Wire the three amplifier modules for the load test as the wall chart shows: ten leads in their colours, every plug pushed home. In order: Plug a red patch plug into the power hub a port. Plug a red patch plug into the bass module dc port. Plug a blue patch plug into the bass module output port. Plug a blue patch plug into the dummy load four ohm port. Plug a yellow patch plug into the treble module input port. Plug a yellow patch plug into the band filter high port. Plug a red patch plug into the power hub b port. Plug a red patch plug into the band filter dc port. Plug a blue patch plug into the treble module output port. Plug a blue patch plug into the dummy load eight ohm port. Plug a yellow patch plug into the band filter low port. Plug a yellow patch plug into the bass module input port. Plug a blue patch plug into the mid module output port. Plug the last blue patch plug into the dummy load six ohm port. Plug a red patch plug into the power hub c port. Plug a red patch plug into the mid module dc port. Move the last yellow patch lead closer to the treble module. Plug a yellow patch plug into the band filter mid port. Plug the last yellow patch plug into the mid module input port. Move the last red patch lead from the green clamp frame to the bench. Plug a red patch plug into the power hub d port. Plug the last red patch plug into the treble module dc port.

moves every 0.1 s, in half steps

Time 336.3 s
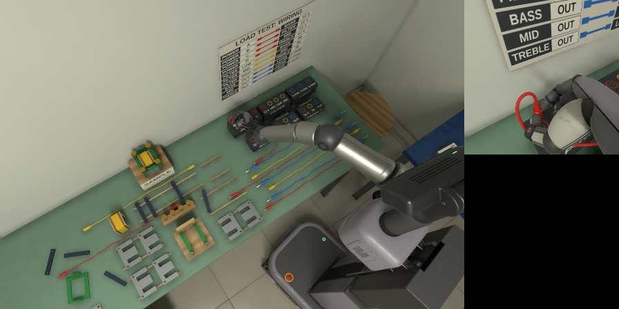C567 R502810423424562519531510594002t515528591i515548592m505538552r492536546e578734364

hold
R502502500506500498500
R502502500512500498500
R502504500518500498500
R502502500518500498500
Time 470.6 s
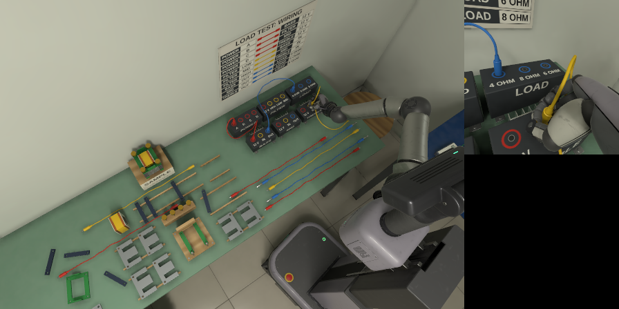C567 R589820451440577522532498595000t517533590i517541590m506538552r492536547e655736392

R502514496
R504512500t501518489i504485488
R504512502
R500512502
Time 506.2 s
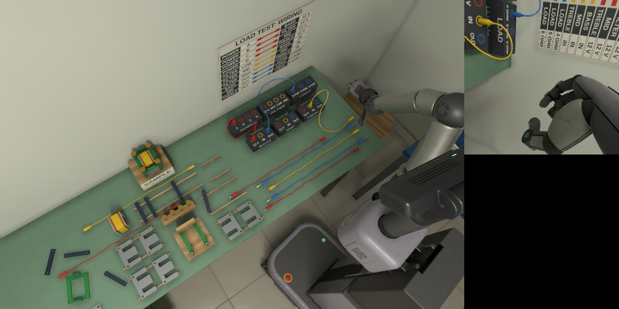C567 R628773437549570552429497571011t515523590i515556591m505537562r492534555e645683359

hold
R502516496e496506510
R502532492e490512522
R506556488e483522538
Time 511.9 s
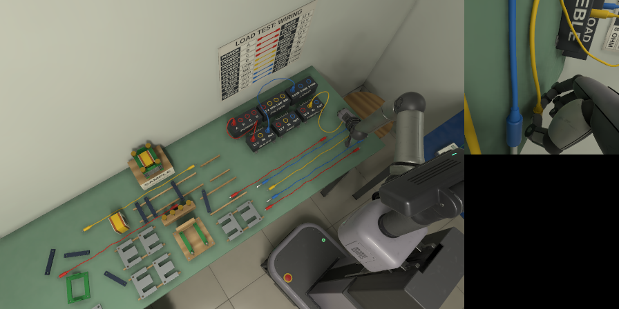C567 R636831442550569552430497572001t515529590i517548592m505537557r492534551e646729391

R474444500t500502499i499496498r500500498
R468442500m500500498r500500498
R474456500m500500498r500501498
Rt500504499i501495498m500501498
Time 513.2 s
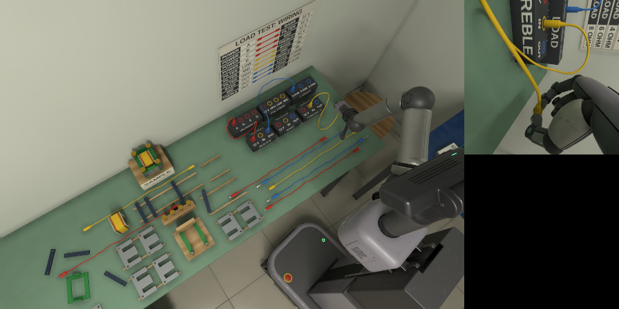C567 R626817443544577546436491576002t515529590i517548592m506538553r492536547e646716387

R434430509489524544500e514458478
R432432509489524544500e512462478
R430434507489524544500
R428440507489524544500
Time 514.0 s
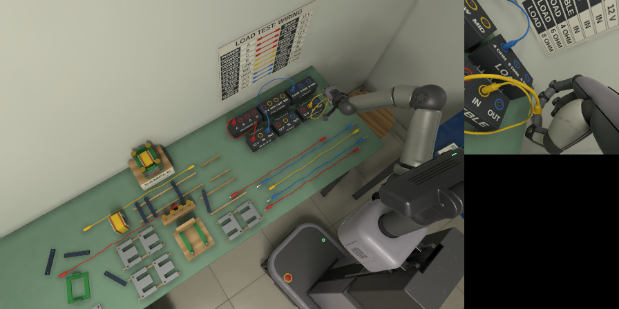C567 R603800445512596527466479591001t514529590i519548592m506538553r492536547e647707383

R418468507489524546500
R416474507489524544500t502511495i499489493e490516512
R414478507489524544500t502512494i499487491
R412484507489524544500t503514493i501486490
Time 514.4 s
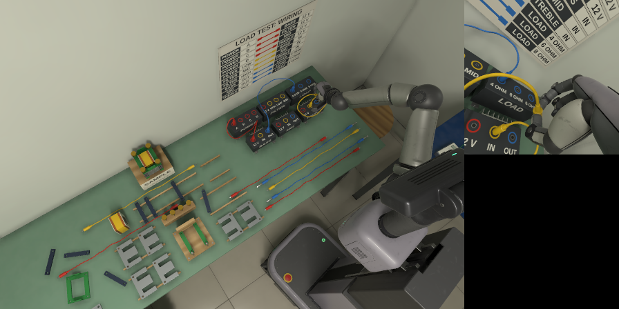C567 R592796446494598521481478596002t515529590i517548592m506538552r492536547e645708384

R412488507489524546500t503516491i503485489
R410492509489524546500t503517490i503483488
R408494509489526546500
R408496507489524544500
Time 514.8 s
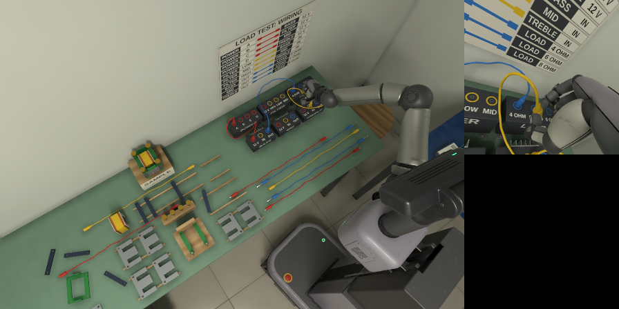C567 R575794448471594516501483599002t516529590i516548592m506538552r492536547e641713387

R408496507489524544500
R408496507491524544500
R408498507491524546500
R408504505491526546500
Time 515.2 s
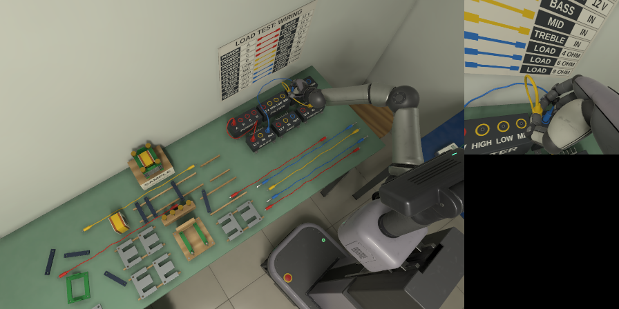C567 R562794449454587516515490598001t516529590i516547592m506538552r492536547e634718389

R410514505489524544500
R420536503491522540500
R434556503492516532500
R458568501496512522500
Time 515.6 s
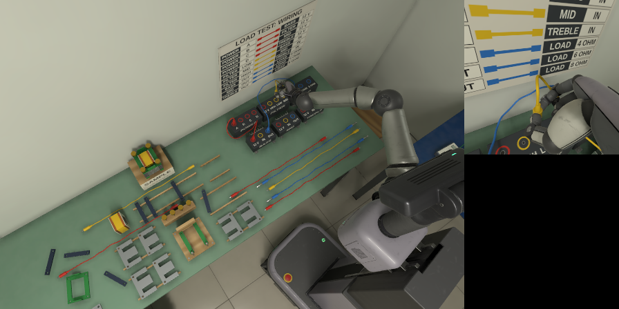C567 R547798450436575518530502595001t516529590i516547592m506538552r492536547e625726391

R476566498498506512500
R492556498t502516491i503485489
R498542496t501511494i502489493r500501499
R500528496t500508496i501492495
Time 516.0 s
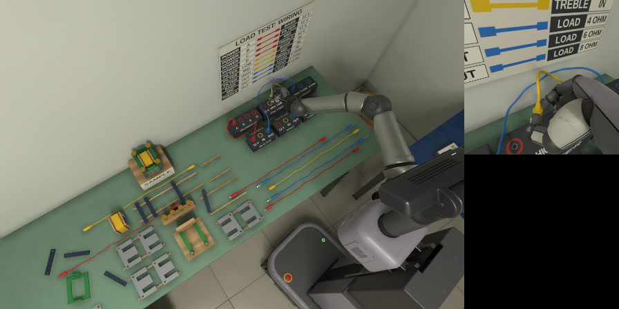C567 R544807450433571519532505595002t516529591i515547592m506538552r492536547e621734391

hold
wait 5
R500496498
hold
hold
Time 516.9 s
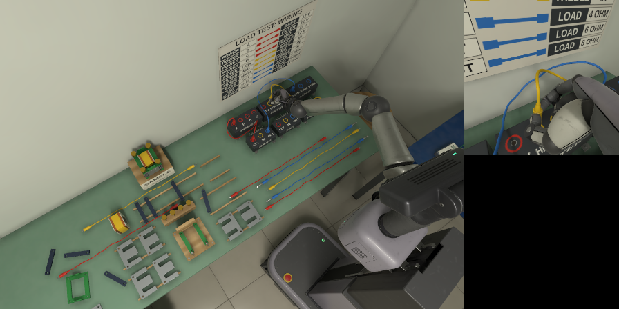C567 R544809450433571519532505595002t516528591i515548592m506538552r492537546e621735392

R502498498504500498500
R502500498508500498500
R502504496510500498500
R500508496
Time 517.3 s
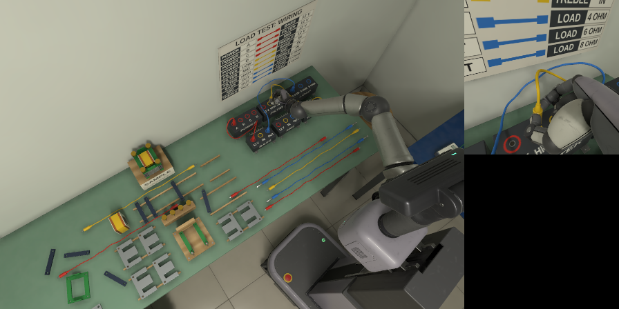C567 R544809450433571521532502595002t516528591i515548592m506538552r492537546e621735392

R500510496
R500514496
R500514496
R498514496
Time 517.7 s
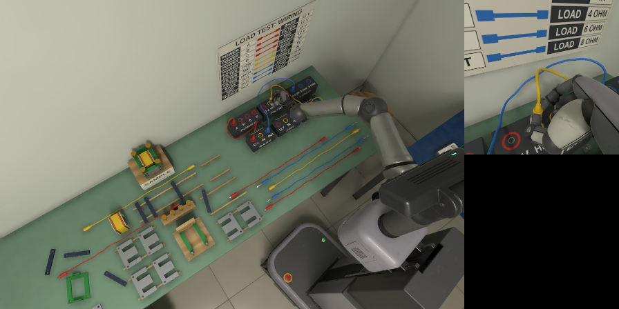C567 R544812450433571522532500595002t516528591i515548592m506538552r492537546e620737392

R498510496
hold
Rt499510495i502490494
Rt500512494i503488493
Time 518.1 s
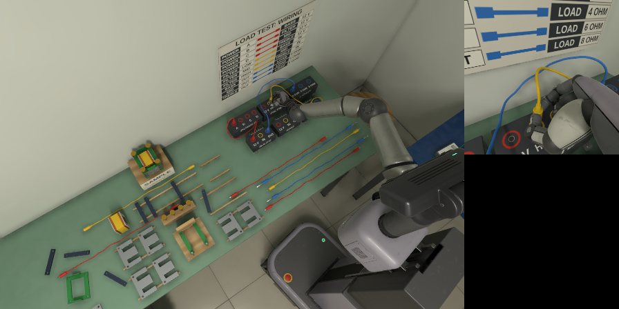C567 R544812450433571523532500595002t515529590i515548592m506538552r492537546e620738392

Rt500513493i503487491
Rt501515492i503485490
Rt501516491i504484489
Rt501517490
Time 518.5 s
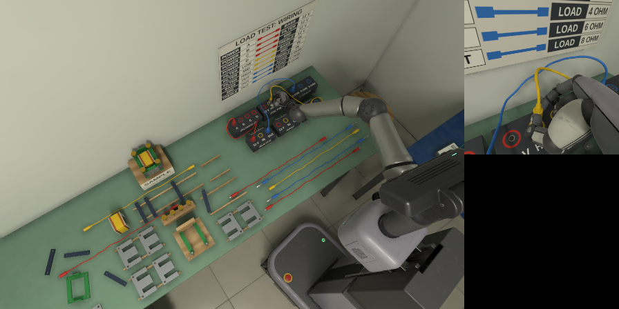C567 R544813450433571522532500595002t515529590i516548592m506538552r492537546e620738392

Ri503483488
R498508496t502518490
R496512496
R498516496i503482487
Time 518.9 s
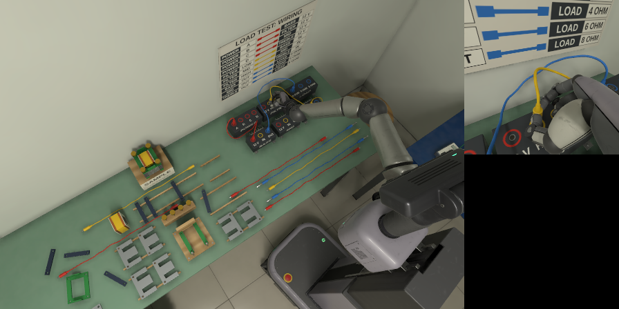C567 R544813450433571522532500595002t515529590i516548592m506538552r492537546e619738392

R500518496
R502518498
R502520500
R498522500
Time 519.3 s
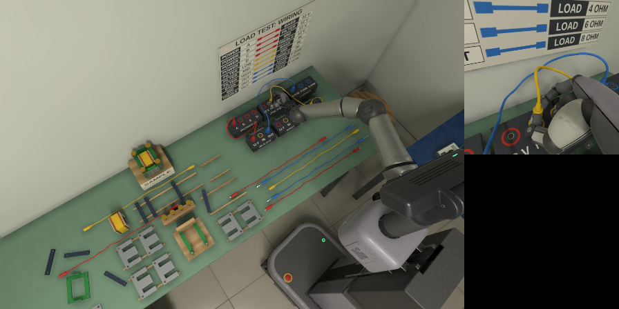C567 R544814450433570523532500595002t515529590i516548592m506538552r492537546e619739391

R496524500
R496522498
R498520496
hold
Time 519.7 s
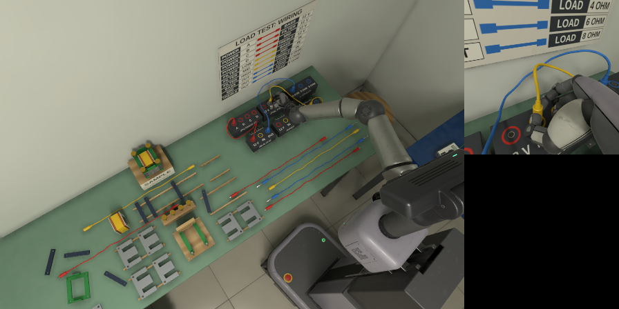C567 R544815450433571523532500595002t516529590i516548592m506538552r492537546e618740391

hold
hold
hold
R498500496t500514493i502486491
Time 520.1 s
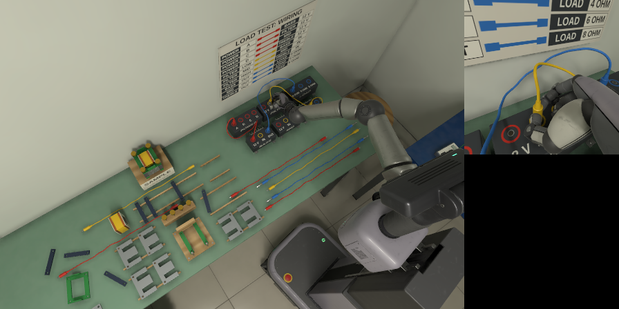C567 R544816450433571523532500595002t516529590i516548592m506538552r492537546e618741391

R498494496t500505498i501495498
R498492496t500499500i500501500
Rt500498500i500502500
R500492498t500496501i499503500
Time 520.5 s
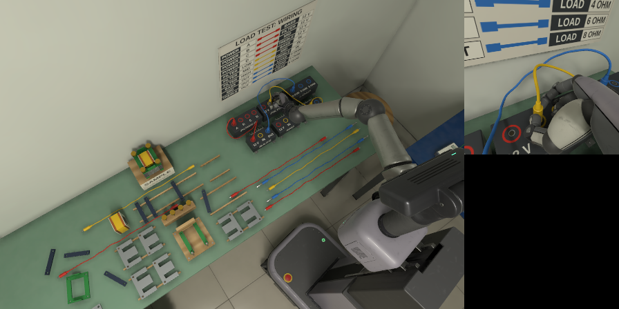C567 R544815450433571522532500595004t516527590i516550592m506538552r492537546e619740391

R500490498t500496501i499503500
R500488500t500498500i500502500
R500484502i500502499m500499504r500498503
Rt499500499i499502499m500498506r500499504
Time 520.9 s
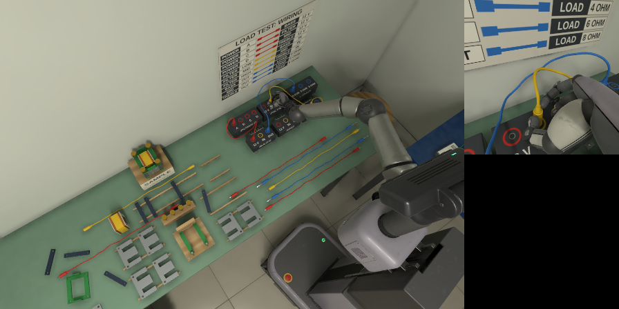C567 R544814450433571522532500595008t516525591i516553592m506537555r492536548e619739391

Ri499501500m500498506r500499504
Rt499500500m500500505r500499505
Rm500501504r500499504
Rt500504500i500496500r500499504
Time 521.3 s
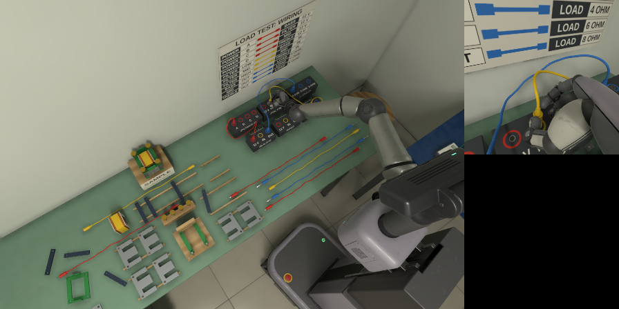C567 R544813450433571522532500595008t515525590i515554592m506536561r492535553e619738391

Rt500505500i501495500
Ri501495500
Rt500498500i501495500
Ri500499499
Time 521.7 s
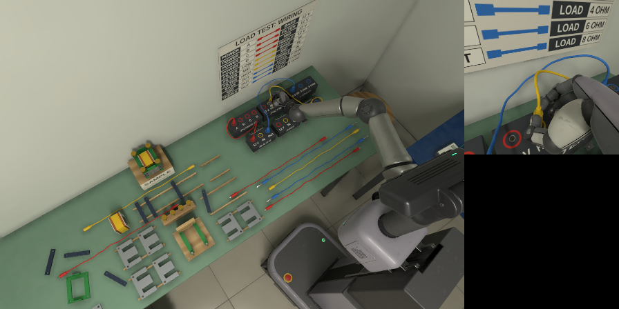C567 R544813450433571522532500595003t515527591i516548592m506537562r492534555e619738391

Rt501505497i501494496m500500499r500500499
Rt501513493i502488492m500500497r500500497
Rt502517491i503485490
Rm500500497r500500498
Rt502518490i503484489m500500497r500500498
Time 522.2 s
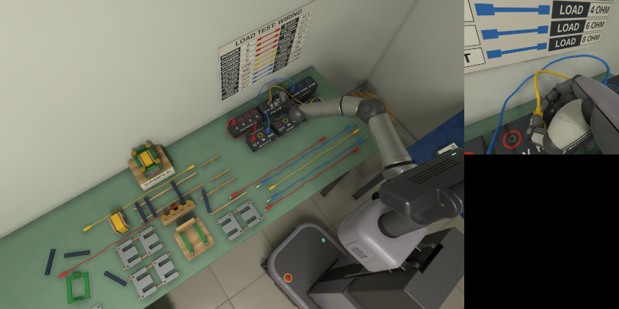C567 R544813450433571522532500595002t515528590i516547591m506537559r492534553e619738391

Rr500500498
Rm500500497r500500498
Rr500500498
hold
Rm500500498r500501498
hold
R496504496
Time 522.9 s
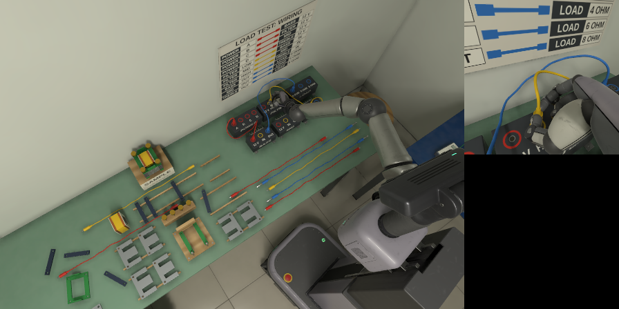C567 R544813450433571522532500595002t515528590i516547591m506537554r492535548e619738391

R494508494
R496512492m500501499r500501499
R500514492
R502518496
